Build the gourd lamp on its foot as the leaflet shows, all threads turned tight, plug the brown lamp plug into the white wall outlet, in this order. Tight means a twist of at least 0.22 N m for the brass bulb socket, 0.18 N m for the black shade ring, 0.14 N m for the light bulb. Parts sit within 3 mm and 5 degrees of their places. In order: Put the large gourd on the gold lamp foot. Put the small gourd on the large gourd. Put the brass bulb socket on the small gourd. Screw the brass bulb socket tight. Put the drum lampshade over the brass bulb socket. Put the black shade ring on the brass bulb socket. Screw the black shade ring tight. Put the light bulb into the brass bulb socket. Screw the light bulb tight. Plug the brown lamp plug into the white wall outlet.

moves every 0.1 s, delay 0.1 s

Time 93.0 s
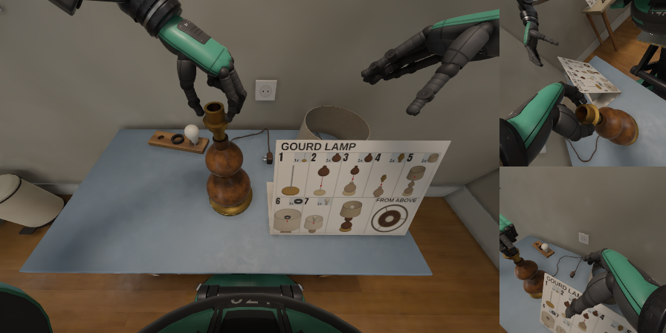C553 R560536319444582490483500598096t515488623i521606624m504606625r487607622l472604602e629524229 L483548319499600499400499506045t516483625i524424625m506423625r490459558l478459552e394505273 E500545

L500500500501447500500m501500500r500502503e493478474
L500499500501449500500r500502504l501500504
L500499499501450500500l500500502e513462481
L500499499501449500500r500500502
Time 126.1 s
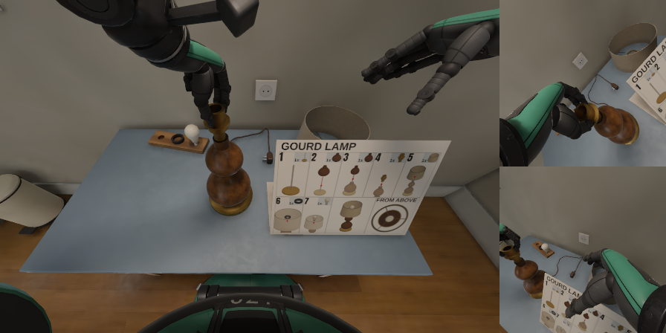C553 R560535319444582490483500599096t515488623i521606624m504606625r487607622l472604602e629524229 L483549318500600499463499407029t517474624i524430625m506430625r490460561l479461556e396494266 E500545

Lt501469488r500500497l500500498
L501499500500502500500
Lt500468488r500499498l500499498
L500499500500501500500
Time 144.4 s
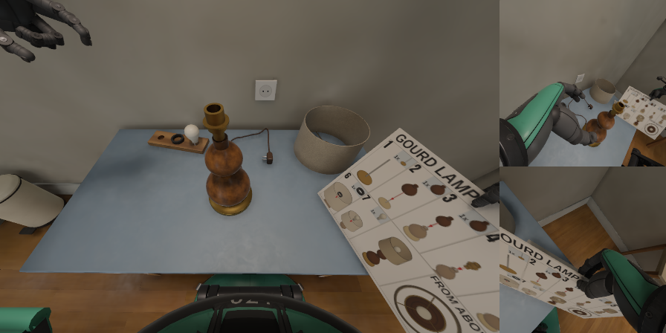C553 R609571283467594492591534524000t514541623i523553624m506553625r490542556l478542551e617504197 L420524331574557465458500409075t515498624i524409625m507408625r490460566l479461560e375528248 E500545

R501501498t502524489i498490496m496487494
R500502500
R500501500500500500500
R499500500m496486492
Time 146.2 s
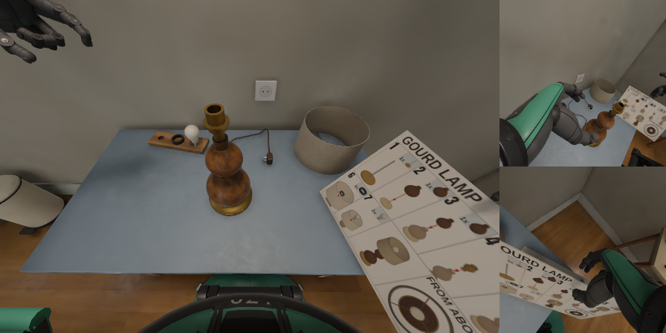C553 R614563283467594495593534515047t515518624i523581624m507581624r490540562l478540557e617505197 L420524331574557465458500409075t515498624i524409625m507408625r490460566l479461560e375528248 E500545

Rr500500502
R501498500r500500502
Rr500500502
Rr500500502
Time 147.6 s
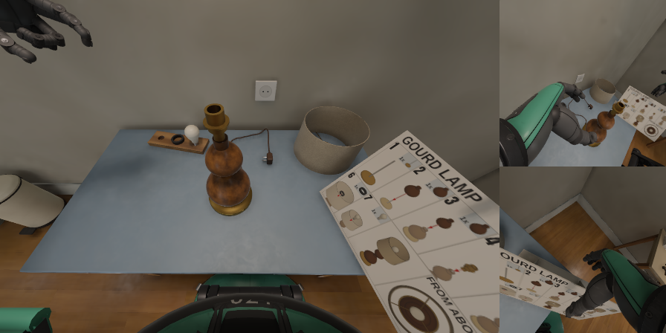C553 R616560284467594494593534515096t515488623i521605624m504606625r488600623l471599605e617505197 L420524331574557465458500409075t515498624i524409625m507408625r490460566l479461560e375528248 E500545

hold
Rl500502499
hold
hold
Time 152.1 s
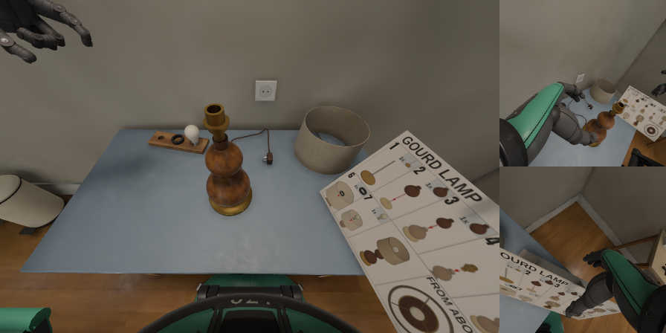C553 R616560284467594494593534515096t515489623i521605624m504606625r488606622l472604602e617505197 L420524331574557465458500409075t515498624i524409625m507408625r490460566l479461560e375528248 E500545

R506497516501499498500t500513500m500488500r500489500
R506497525501498496500t500511500i500490500m500488500r500489500l500494503
R505495535501497495500t500513500i500488500m500488500r500489500l500493503
R502494542501496494500t500513500i500488500m500488500r500489500l500491502
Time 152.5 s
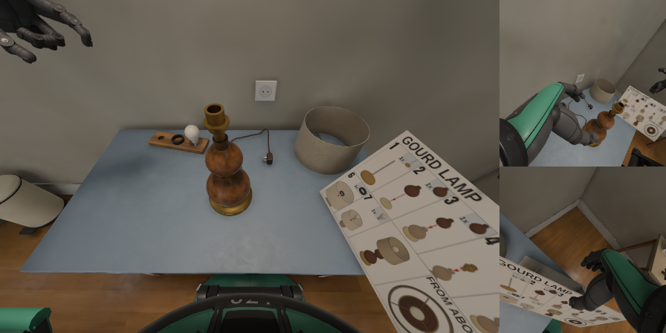C553 R619559292471595495594530517067t515507624i521587625m504591625r488591622l472595607e620506204 L420524331574557465458500409075t515498624i524409625m507408625r490460566l479461560e375528248 E500545

R495494547502496493500t500505500i500495500m500488500r500488500l500489502
R489495547502496493500t500503500i500495500m500495500r500494500l500488500
R487497537502497495500t500502500i500497500m500495500r500495500l500495500
R489499525501498496500m500497500r500497500l500496500
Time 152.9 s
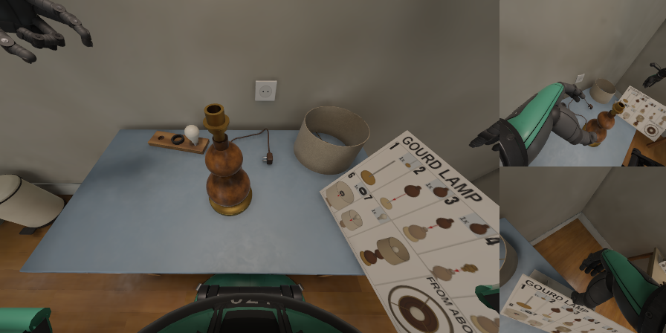C553 R617556311480598495595521523047t515516624i521577625m504579625r488579622l472580609e628517224 L420525331574557465458500409075t515498624i524409625m507408625r490460566l479461560e375528248 E500545

R491499518501499497500t500502500i500498500m500498500e500538533
R491499517501498497500t501511498i500493499m500496499e497524528
R489497520502498497500t500501500i500499500m500499500e496508525
R485498524502498496500i500502500e494502528
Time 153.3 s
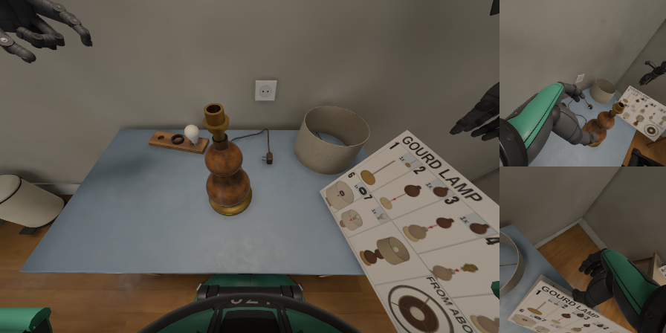C553 R613556319484599496595517526035t516522624i521572625m504574625r488577622l472578609e628533239 L420524331574557465458500409075t515498624i524409625m507408625r490460566l479461560e375528248 E500545

R481499529502497495500e492498531
R478500532502496494500e490496533
R473500536502496494500e486495538
R469502538502496494500e482497541
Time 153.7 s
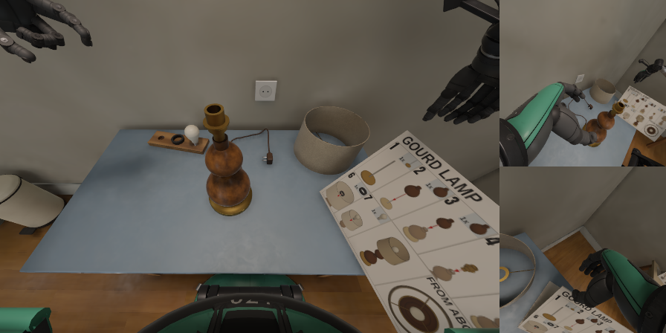C553 R605556331491600497595509530041t515519624i521575625m504575625r488577622l472578609e625533252 L420524331574557465458500409075t515498624i524409625m507408625r490460566l479461560e375528248 E500545

R465504539503496493500e478498542
R464506538503496493500e476498539
R463508535503496493500e474500537
R462510533504496494500e472502535
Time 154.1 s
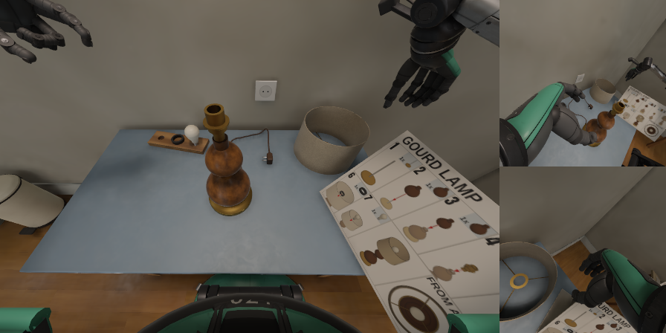C553 R591558347501600500594499535041t515519624i521575625m504575625r488577622l472578609e616532269 L420525331574557465458500409075t515498624i524409625m507408625r490460566l479461560e375528248 E500545

R461514530504496494500e471505532
R460516528504496494500e470505529
R459521524503495493500e469507526
R458524519503495493500e470509522
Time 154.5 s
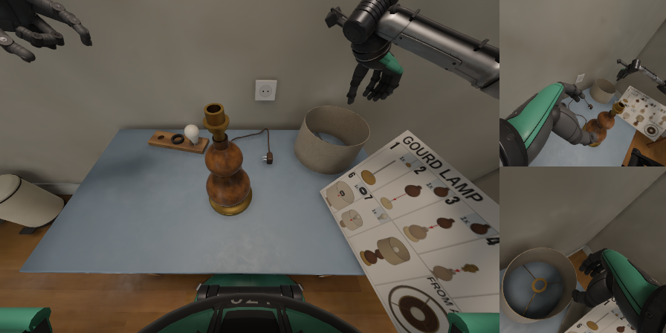C553 R575563360510599505591489540041t515519624i521575625m504575625r488577622l472578609e604533282 L420524331574557465458500409075t515498624i524409625m507408625r490460566l479461560e375528248 E500545

R459528513504496494500e472511518
R462532508504496494500e474514515
R466535502504496494500e478515511
R470536498503496495500
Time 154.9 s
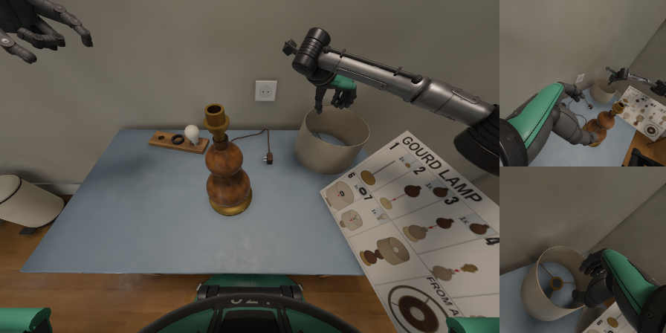C553 R559576366519598510587478545041t515519624i521575625m504575625r488577622l472578609e591537291 L420525331574557465458500409075t515498624i524409625m507408625r490460566l479461560e375528248 E500545

R476532495503497496500
R483526495502498497500
R490518496501498498500
R496511497501499499500
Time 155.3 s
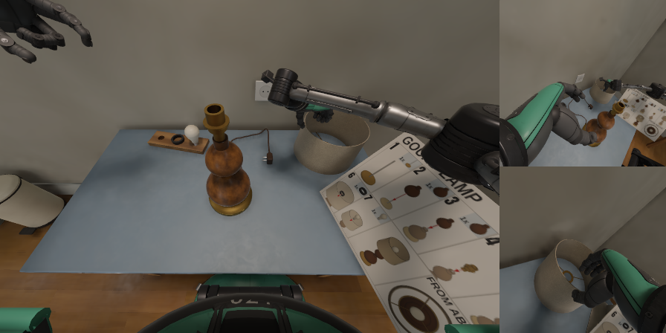C553 R550588364525596514583472547041t515519624i521575625m504575625r488576622l472578609e585544293 L420525331574557465458500409075t515498624i524409625m507408625r490460566l479461560e375528248 E500545

R498505498
hold
hold
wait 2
R501503500t500503500i500497500m500497500r500496500l500498500
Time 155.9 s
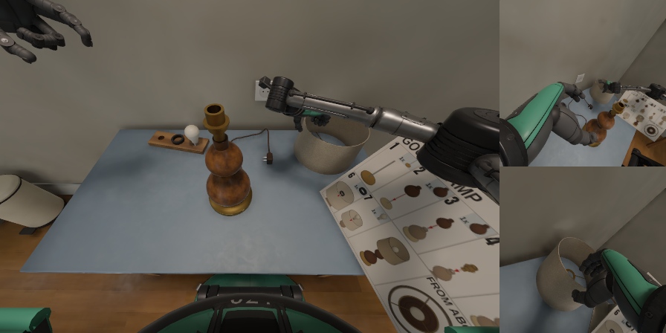C553 R549590364525596515583471548041t515519624i521575625m504575625r488577622l472578609e584545293 L420525331574557465458500409075t515498624i524409625m507408625r490460566l479461560e375528248 E500545

R502507500t500505500i500496500m500495500r500495500l500496500
R503513501i500496500m500495500r500495500l500496500
R504517501t500504500i500496500m500495500r500494500l500496500
R504521501t500504500i500496500m500495500r500495500l500496500
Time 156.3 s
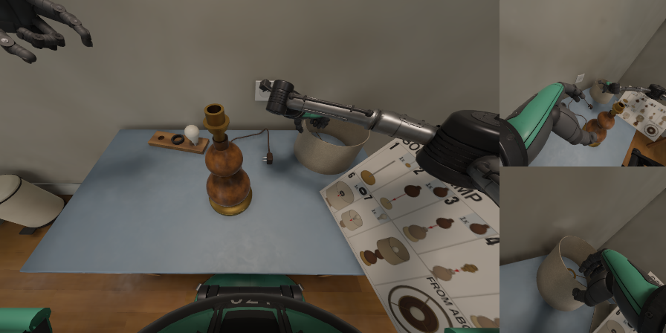C553 R550593364525596515583471548033t515523624i521572625m504571625r488572622l472575609e584547293 L420525331574557465458500409075t515498624i524409625m507408625r490460566l479461560e375528248 E500545

R503521500t500504500i500496500m500495500r500494500l500495500e499505499
R501522500499499500500t500504500i500496500m500495500r500494500l500495500
R501520500t500504500i500496500m500495500r500494500l500495500
R501518499500500500500t500504500i500496500m500495500r500494500l500494500
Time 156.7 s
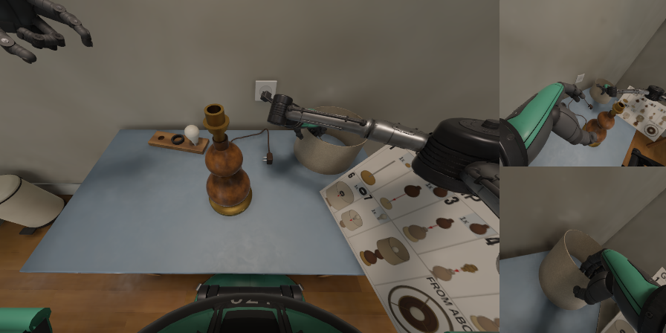C553 R551602365525596515583471548023t515527624i521567625m504564625r488565622l472569609e583549292 L420525331574557465458500409075t515498624i524409625m507408625r490460566l479461560e375528248 E500545

R501512500t500504500i500496500m500495500r500494500l500494500
R500507500t500504500i500495500m500495500r500494500l501494500
Rt500504500i500495500m500495500r500494500l501494500
Rt500505500i500495500m500495500r500494500l500499500
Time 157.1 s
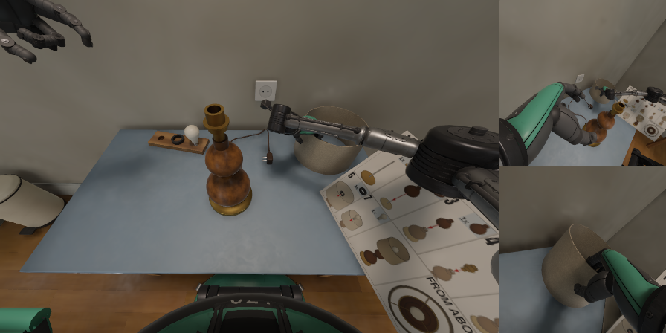C553 R552608365525596514583471548013t515532624i521561625m504558626r488557622l472562610e582552292 L420525331574557465458500409075t515498624i524409625m507408625r490460566l479461560e375528248 E500545

Rt500505500i500495500m500494500
Rt500505500i501500500
Rt499505500i500501500r500499499
Rt501514495i499492497m500496498r500497498l501498500
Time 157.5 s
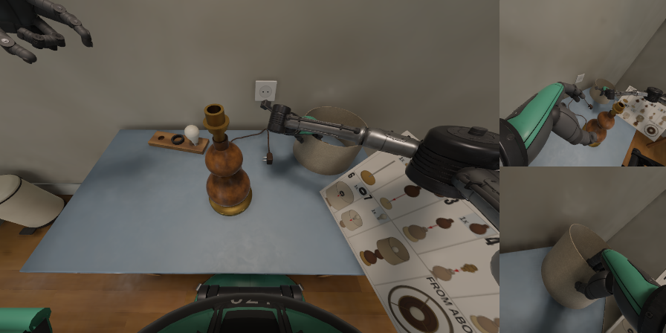C553 R552608365525596514583471548003t515537625i521557626m504552626r488552622l472561610e582552292 L420525331574557465458500409075t515498624i524409625m507408625r490460566l479461560e375528248 E500545

Rt503528487i499484494m500492495r500495498
Rt503528486i499484494r501495498l500498499
Rt503528486i499485494m501490495r501495498l500498499
Rr501495498
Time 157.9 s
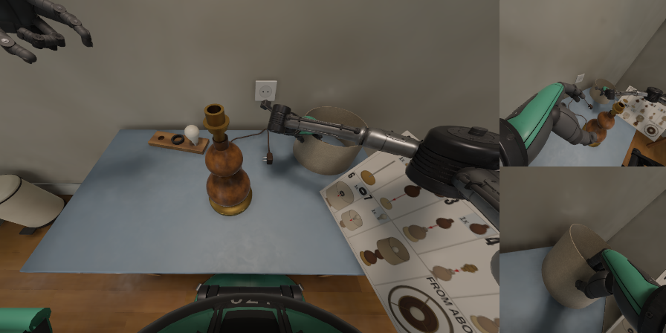C553 R551608365525596514583471548000t516539624i521555625m503551625r487552622l473559609e582552292 L420525331574557465458500409075t515498624i524409625m507408625r490460566l479461560e375528248 E500545

hold
Ri500485494m501491495
hold
hold
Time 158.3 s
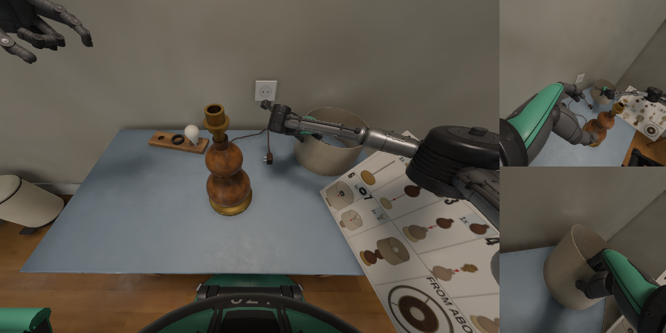C553 R552608365524596514583472548000t516539624i521555625m504551625r488550621l473558609e583552292 L420525331574557465458500409075t515498624i524409625m507408625r490460566l479461560e375528248 E500545

hold
R500497500
R501495499
R502489498500498499500
R503484496500495499500
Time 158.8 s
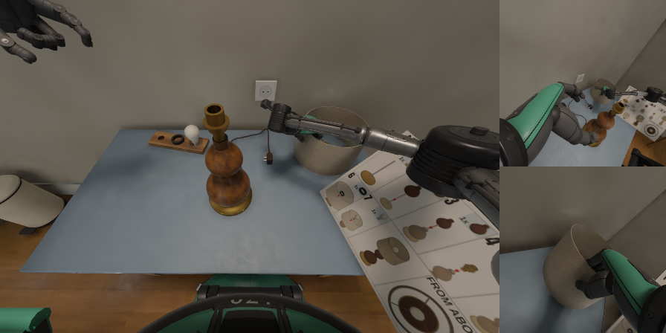C553 R552607364525596514583472548000t516539624i521555625m504550625r488550622l473558609e583552291 L420525331574557465458500409075t515498624i524409625m507408625r490460566l479461560e375528248 E500545

R506477494500491499500t502530485i498484493
R508473491500488500500t503533482i498482492m501490494
R510468488501485500500t503537480i499480491m501489494r501495498e534481485
R510466485500483500500t504538478i502479490m502488493e536479481
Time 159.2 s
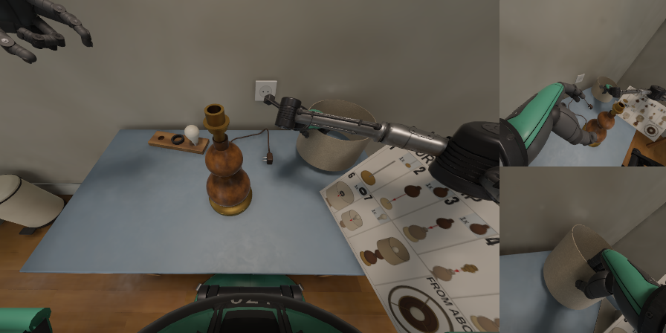C553 R554599362523596517577472558000t516540624i518555625m503550625r488550621l473558609e591548289 L420525331574557465458500409075t515498624i524409625m507408625r490460566l479461560e375528248 E500545

R509466483500481499500i502478490e536480477
R507465483500481499500m503490494r500498499e533482475
R506466482500481500500e531483472
R505465482500481500500
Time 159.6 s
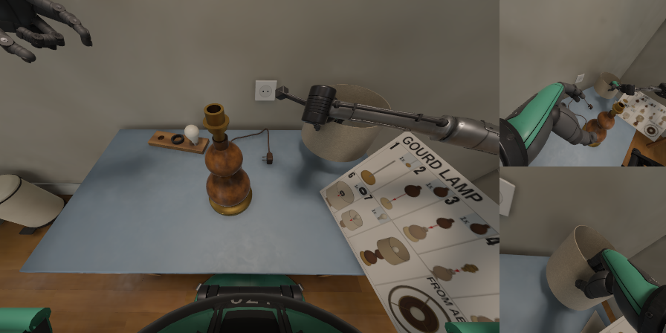C553 R557585356518596523559471575000t516540624i520555625m504550625r488548621l473558609e606539280 L420524331574557465458500409075t515498624i524409625m507408625r490460566l479461560e375528248 E500545

R504465481500481500500
R502466480500481500500
R500466480500481500500
R498466480500481500500
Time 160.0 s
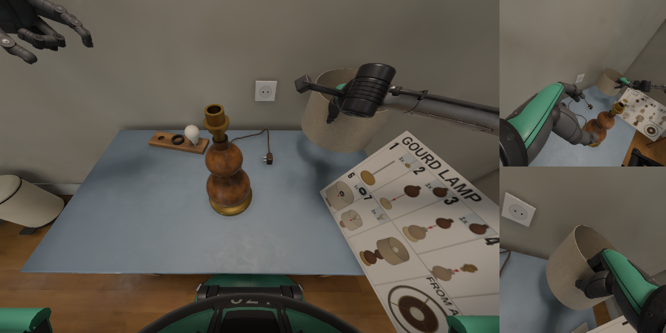C553 R558571348511596527536471589000t516540624i520555625m503550625r488548621l473558609e617534267 L420525331574557465458500409075t515498624i524409625m507408625r490460566l479461560e375528248 E500545

R497467480500480500500t502537478
R496467479500481500500
R495468479500481500500
R493468480500481500500
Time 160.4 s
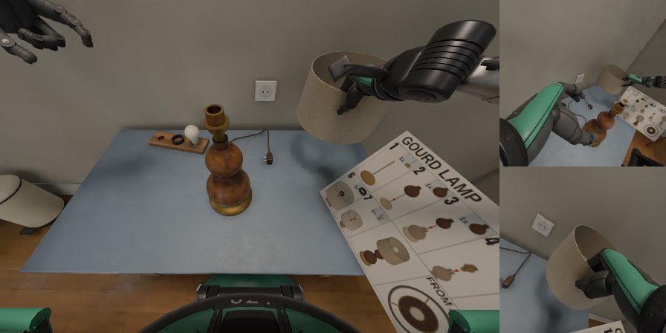C553 R557558339503596528510472595000t516540624i520555625m503550625r488549621l473558609e623530254 L420525331574557465458500409075t515498624i524409625m507408625r490460566l479461560e375528248 E500545

R492469480500481500500
R491469480500481500500
R490469480500481501500
R488470479500481501500
